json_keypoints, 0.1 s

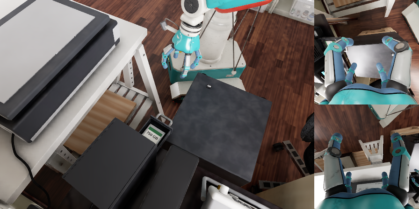R 414 60 282, 0 0 -100, 0 100 0, 126, tips 0 -73 123, 72 0 123, 0 72 123, -72 0 123. L 318 463 157, 13 15 -98, 4 -99 -14, 86, tips 0 53 124, 47 0 124, 0 -47 124, -47 0 124. Camera 465 927 699, -9 -51 -86, -99 11 4
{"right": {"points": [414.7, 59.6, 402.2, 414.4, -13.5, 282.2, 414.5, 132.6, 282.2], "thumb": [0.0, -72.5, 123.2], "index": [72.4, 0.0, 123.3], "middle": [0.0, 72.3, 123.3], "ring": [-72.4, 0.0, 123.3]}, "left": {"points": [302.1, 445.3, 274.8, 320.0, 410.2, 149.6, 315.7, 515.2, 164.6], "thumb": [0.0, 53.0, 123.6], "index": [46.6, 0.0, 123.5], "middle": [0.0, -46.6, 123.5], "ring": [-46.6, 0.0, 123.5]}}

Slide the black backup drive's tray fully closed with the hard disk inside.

{"right": {"points": [414.5, 59.7, 402.2, 414.3, -13.4, 282.2, 414.4, 132.7, 282.2]}, "left": {"points": [297.6, 459.7, 241.5, 321.7, 440.2, 117.4, 316.6, 527.2, 134.5], "thumb": [0.0, 45.0, 123.6], "index": [34.6, 0.0, 123.5], "middle": [0.0, -34.6, 123.5], "ring": [-34.6, 0.0, 123.5]}}
